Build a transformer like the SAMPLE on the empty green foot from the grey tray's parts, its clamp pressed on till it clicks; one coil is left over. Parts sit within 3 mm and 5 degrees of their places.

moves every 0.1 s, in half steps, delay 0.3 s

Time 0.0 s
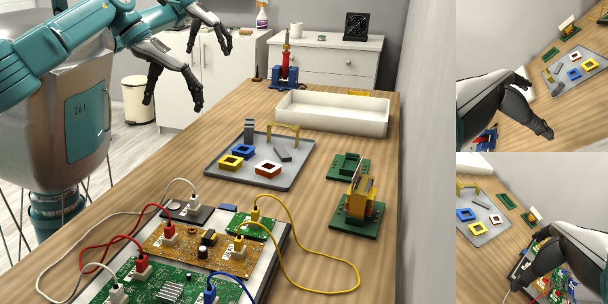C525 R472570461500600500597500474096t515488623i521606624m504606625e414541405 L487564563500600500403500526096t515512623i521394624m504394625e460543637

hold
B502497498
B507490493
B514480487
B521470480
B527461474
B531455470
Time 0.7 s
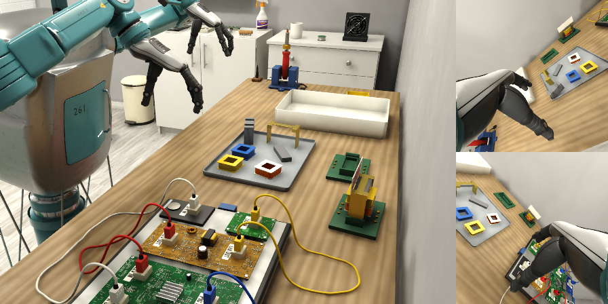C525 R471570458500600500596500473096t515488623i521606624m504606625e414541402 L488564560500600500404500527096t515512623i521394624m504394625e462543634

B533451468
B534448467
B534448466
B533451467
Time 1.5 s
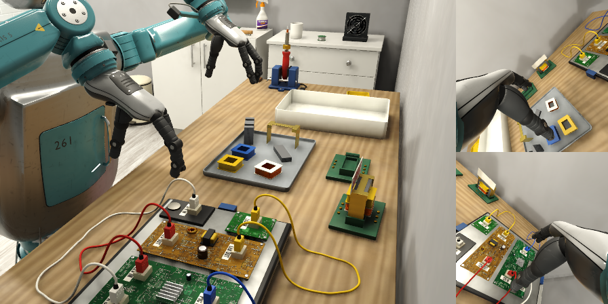C525 R468570390500600500589500455096t515488623i521606624m504606625e402541350 L504564487500600500410500545096t515512623i521394624m504394625e491543570

B509487491
hold
hold
hold
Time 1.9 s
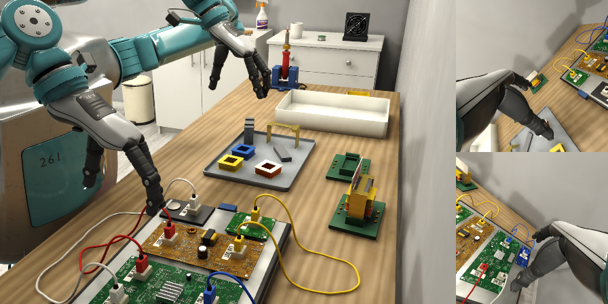C525 R465570370500600500587500450096t515488623i521606624m504606625e395541331 L506564465500600500413500549096t515512623i521394624m504394625e499543544

hold
hold
hold
hold
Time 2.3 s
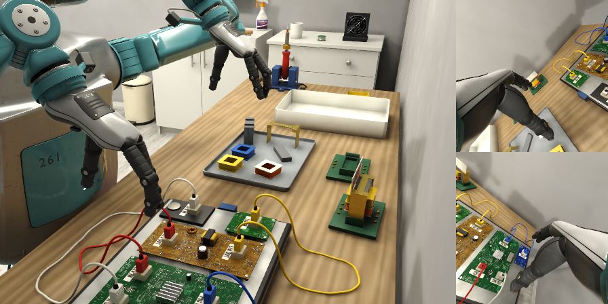C525 R464570369500600500587500450096t515488623i521606624m504606625e394541330 L506564464500600500413500550096t515512623i521394624m504394625e499543542

L502504511500498500500t500496501i500504501m500504500
L504510524500496500500t500490501i500510501m500510500
L506520546500494500500t500489501i500512501m500512500
L509530564500490500500t500488500i500512500m500512500
L512538581500488500500t500488500i500511500m500512500
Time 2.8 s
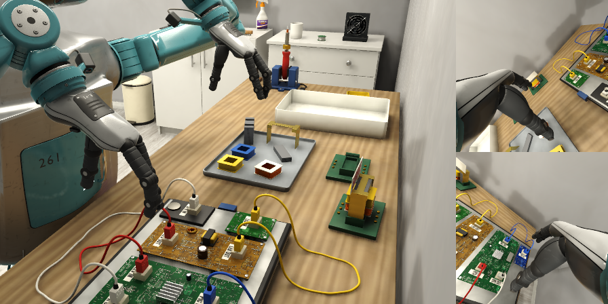C525 R464570369500600500587500450096t515488623i521606624m504606625e394541329 L506564464500600500413500549096t515511623i521395625m504394625e499544543

L513542592500486500500t500488500i500511500m500512500
L513544597500486500500t500487500i500511500m500512500
L513544597500484500500t500494500i500507500
L515544595501484502500t500489499i500506499m500503499
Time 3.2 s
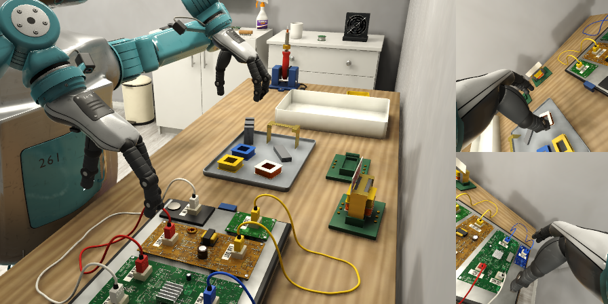C525 R465570369500600500587500450096t515488623i521606624m504606625e394541329 L508570477500600500410500544072t515497624i521411625m504409625e491549556

L515542595501486502500t500501500i500502500m500502500e395528552
L515542595502486499500t500497500i500503500m500504500
L513544597502484499500t500491499i500507500m500504500
L513544597500484500500t502473494i500518496m500509498
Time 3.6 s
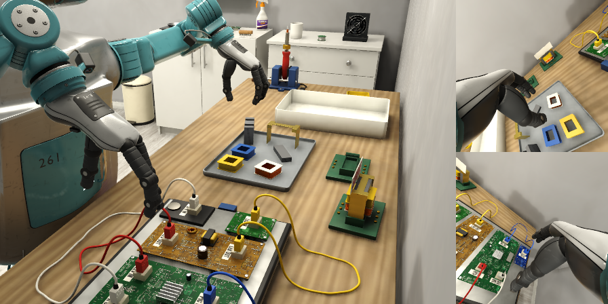C525 R464570369500600500587500450096t515488623i521606624m504606625e394541329 L511579498500600500406500533049t515485624i521421625m504421625e469556573

L515542595500486500500t500498500i500502500m500501500e415516513
L515542595500486500500t499507502i500495501e425518506
L513544592502484499500t499514503e435512502
L512544581502486499500e450510500
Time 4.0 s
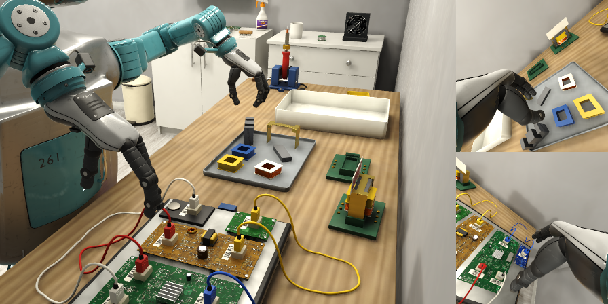C525 R464570369500600500587500450096t515488623i521606624m504606625e394541329 L514589518500600500403500523032t516474623i521430625m504425625e447560580

L509542564500490500500t500503500e461508499
L505536540500494500500e476506499
L502528518e492502498
L502518506e497500499
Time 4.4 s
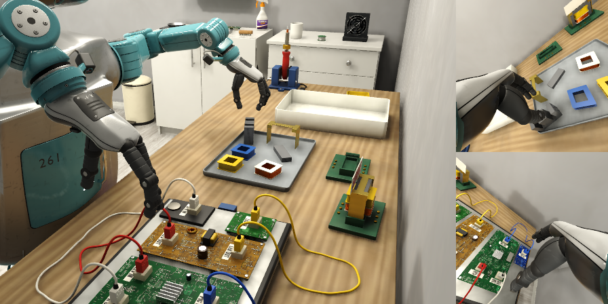C525 R464570369500600500587500450096t515488623i521606624m504606625e394541329 L517598537500600500401500512040t515480625i521425626m504425625e433563580

L501510502e496504501
hold
L501502497
hold
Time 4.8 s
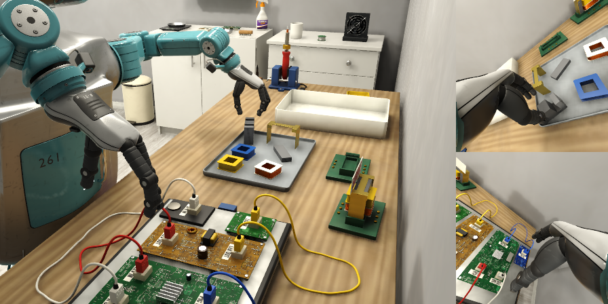C525 R464570369500600500587500450096t515488623i521606624m504606625e394541329 L518604543500600500400500510042t515482625i521425626m504425625e430564580

hold
L500508500
L499518498500498500500
L499534498
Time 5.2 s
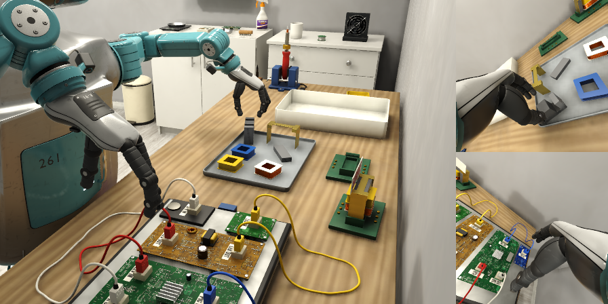C525 R464570369500600500587500450096t515488623i521606624m504606625e395541329 L518605543500600500400500510042t515482625i521425626m504425625e430564580

L499542498
L500538500
L500526500t500496500i500504500m500502500
L500514500t500490500i500509500m500508500
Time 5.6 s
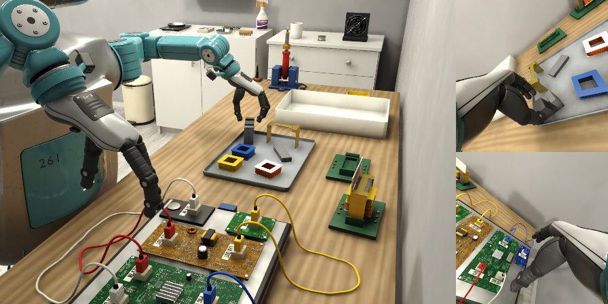C525 R464570369500600500587500450096t515488623i521606624m504606625e395541329 L518610543500600500400500509042t515482625i521425626m504425625e430564580

L500506500t500487500i500513500m500512500
L500504500t500489500i500506500m500512500
Lt500501500i500504500m500505500
Lt501494498i500505498m500500499
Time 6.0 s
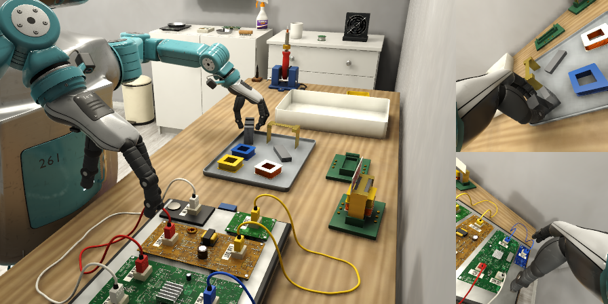C525 R464570369500600500587500450096t515488623i521606624m504606625e395541329 L518615543500600500400500509031t515476625i521431626m504429625e430565580

L498504501t501484495i500511497m500503498
Lt502475492i499516495m500506497
Lt502474491i499517494m500508497
Li499518494
L500500500
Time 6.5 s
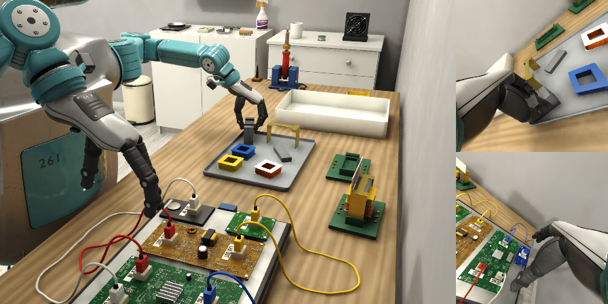C525 R465570369500600500587500450096t515488623i521606624m504606625e395541329 L518616543500600500400500509024t515473625i521435626m504434625e430565580

L500496500
L500486500e500506500
L500472500
L502442499
L501416497
L504404495e520490501
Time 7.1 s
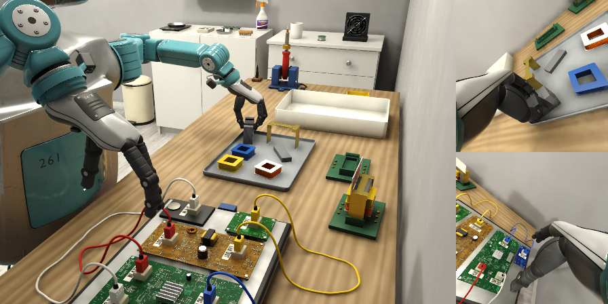C525 R465570369500600500587500450096t515488623i521606624m504606625e395541329 L518614543499600500400499509022t515472624i522435626m504434625e430565580

L511410491502502499500e534494501
L530434476502504499500
L550462460500508500500
L569486445500510500500
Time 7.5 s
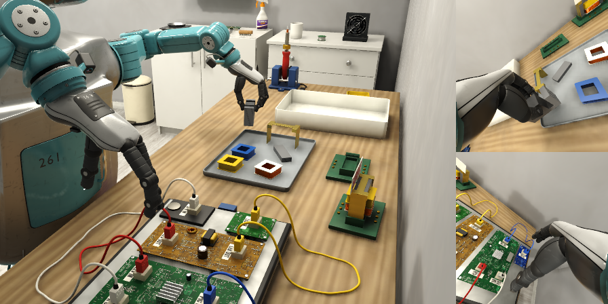C525 R465570369500600500587500450096t515488623i521606624m504606625e394541329 L518600542500600500400500509022t514472624i522435626m504434625e431563580

L578496437500512500500
L580502433499512498500
L582502432501512497500
L582502432501512497500
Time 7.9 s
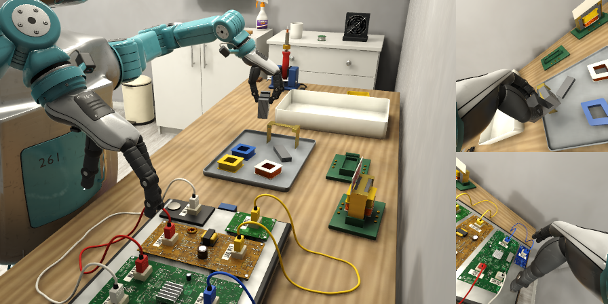C525 R465570369500600500587500450096t515488623i521606624m504606625e394541329 L530592533500600500401499515022t514472624i522435626m504434625e446560580

L582500432499512498500
L583500433500512500500
L583500433501512497500t504475492
L583500433501512497500
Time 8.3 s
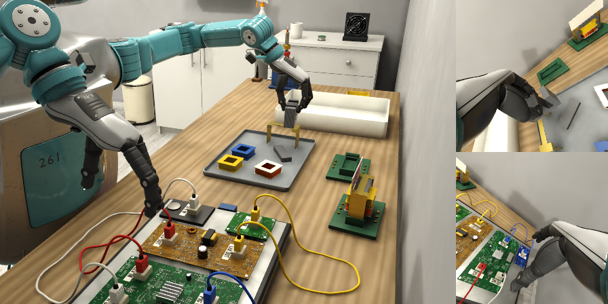C525 R465570369500600500587500450096t515488623i521606624m504606625e394541329 L547594518500600500403500524022t514472624i522435626m504434625e468557573

L581500434501512497500e572494435
L580504436499510498500
L577508439501510497500
L557526453501508497500
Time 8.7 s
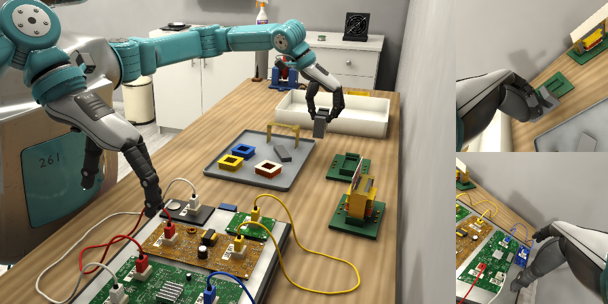C525 R465570369500600500587500450096t515488623i521606624m504606625e394541329 L565595504499600500406499533022t515472624i522435626m504434625e486557561

L538540470501506497500
L518540488
L508528497
L500514500499500498500
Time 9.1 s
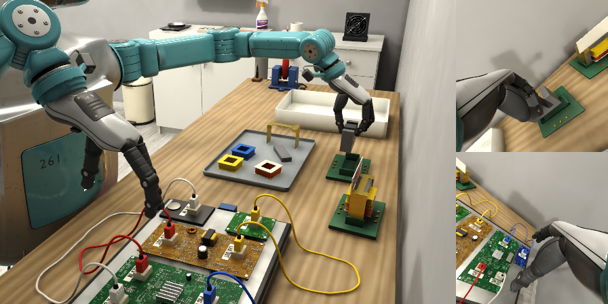C525 R465570369500600500587500450096t515488623i521606624m504606625e395541329 L579600492499600501408499539022t515472625i522435626m504434625e499557546

L498506501
hold
hold
hold
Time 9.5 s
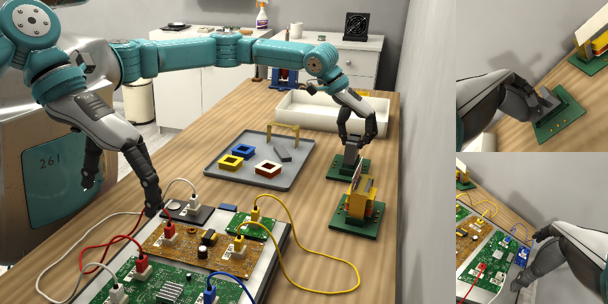C525 R465570369500600500587500450096t515488623i521606624m504606625e395541329 L581607491500600501408500540022t515472625i522435626m504434625e500559544

hold
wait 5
L497498499502498496500
L497502499
L498506501
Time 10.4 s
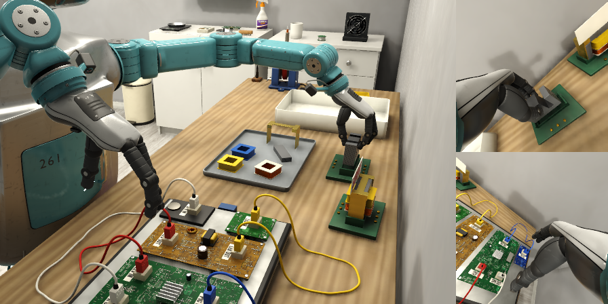C525 R465570369500600500587500450096t515488623i521606624m504606625e395541329 L581607491500600500408500540022t515472625i522435626m504434625e500559544

L498506501
L498504501
L499504498
L499504498
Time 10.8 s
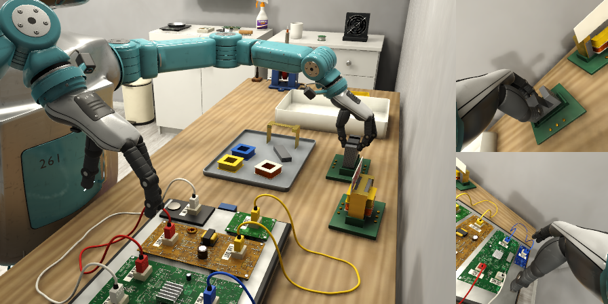C525 R465570369500600500587500450096t515488623i521606624m504606625e395541329 L581609491502600501408501539022t515472625i522435626m504434625e500560544

L500504500
L500504500
L497504499
L497504499
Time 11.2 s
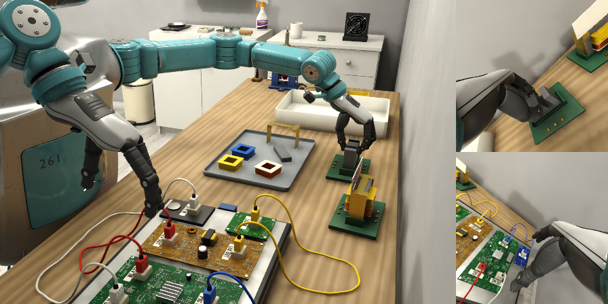C525 R465570369500600500587500450096t515488623i521606624m504606625e395541329 L581611491502600501408501539022t515472625i522435626m504434625e500560544

L500506500
L500504500
L500502500
hold
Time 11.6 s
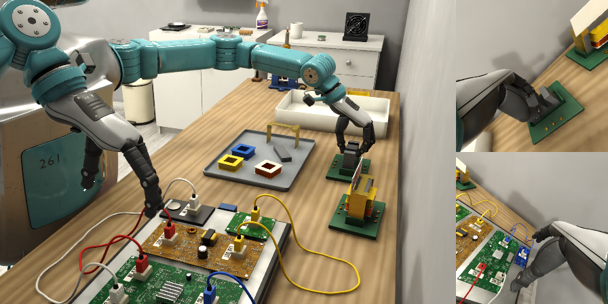C525 R465570369500600500587500450096t515488623i521606624m504606625e395541329 L581613491501600501408501539022t515472625i522435626m504434625e500561544

hold
L500502500t502481494i499514496m501506498
Lt500493499i499505499m500502500
L500500500t500501500i500499500m500499500
L500496500
L498486501i500499500m500499500
L497474499i500501500
